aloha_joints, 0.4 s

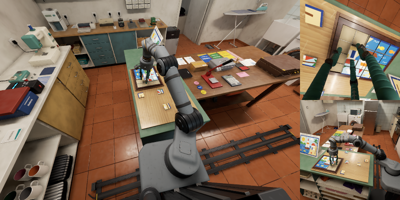R joints 26 -41 51 47 -24 91 10, 694 77 61, 9 8 -99, 39 91 11, 57. Torso joints 699. Base. Head -10 52. Camera 15 156 646, 60 -11 -79, -18 -98 0
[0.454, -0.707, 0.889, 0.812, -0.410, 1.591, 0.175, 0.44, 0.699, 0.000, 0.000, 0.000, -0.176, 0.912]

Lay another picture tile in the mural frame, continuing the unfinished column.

[0.416, -0.665, 0.921, 0.770, -0.420, 1.591, 0.225, 0.40, 0.699, 0.000, 0.000, 0.000, -0.178, 0.912]
